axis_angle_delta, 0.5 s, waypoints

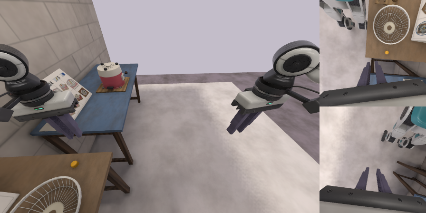R 381 -300 228, 0 0 -100, -17 98 0, 28. L 382 301 228, 0 0 -100, -25 97 0, 17. Base. Camera 154 -3 568, 73 -3 -68, -4 -100 0

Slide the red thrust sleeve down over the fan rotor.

right position: -0.1 0.0 0.0; rotation: -0.35 -0.92 0.18 0.1
left position: -0.1 0.0 0.0; rotation: -0.30 -0.95 0.04 0.1
base: -7.8 0.0 0.1
